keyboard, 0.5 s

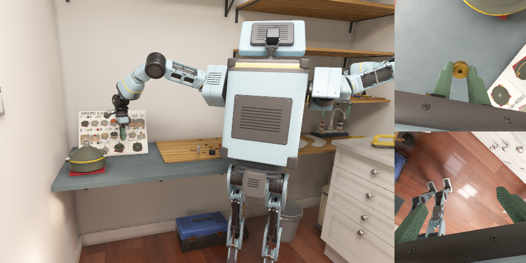R 787 242 1370, 0 100 0, 93 0 -38, 110. L -409 391 1331, 1 100 -1, -50 1 87, 23. Base. Camera 1359, 1 25 97, 100 -3 0

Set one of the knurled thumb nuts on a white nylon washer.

L> a66 f12 s79 q13 x11
